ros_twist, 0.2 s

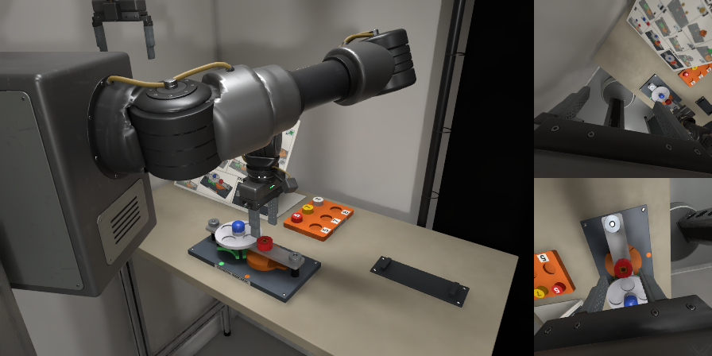R 374 -304 115, 0 0 -100, -89 45 0, 54. L 539 50 469, 0 0 -100, 0 -100 0, 110. Base. Camera -363 -446 586, 89 16 -42, 17 -99 -2

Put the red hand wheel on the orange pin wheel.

right_twist: {linear: {x: -0.004, y: 0.001, z: 0.177}, angular: {x: 0.00, y: 0.00, z: 0.00}}
right_gripper: {position: 0.054}
left_twist: {linear: {x: 0.000, y: 0.000, z: 0.000}, angular: {x: 0.00, y: 0.00, z: 0.00}}
left_gripper: {position: 0.110}
cmd_vel: {linear: {x: 0.000, y: 0.000}, angular: {z: 0.00}}
